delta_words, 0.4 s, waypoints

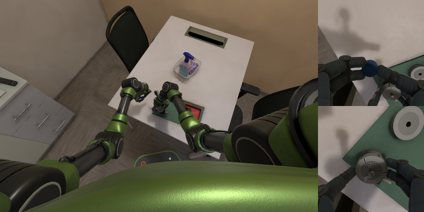R 9 934 395, 2 100 1, 88 -2 47, 50, tips 0 -34 146, 12 33 147, -12 33 147. L -114 885 451, -6 100 -4, 81 7 59, 14, tips 0 16 128, 12 -16 131, -12 -15 130. Base. Camera 1743, 0 91 40, 100 0 0

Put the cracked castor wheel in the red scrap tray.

R up 4 close 16t500510497i500493498m500492498 L right 0 close 14t500495498i500507496m500505497
